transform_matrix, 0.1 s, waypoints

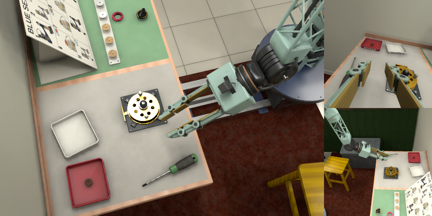R 904 392 110, 85 9 -52, 11 -99 0, 46. Camera 1052 715 1050, -13 -37 -92, -96 27 3
matrix: 0.513 0.111 0.851 0.904 0.061 -0.994 0.093 0.392 0.856 0.005 -0.517 0.110; gripper: 0.046

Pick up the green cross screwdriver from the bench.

matrix: 0.438 0.209 0.874 0.867 0.096 -0.978 0.186 0.474 0.894 0.003 -0.449 0.087
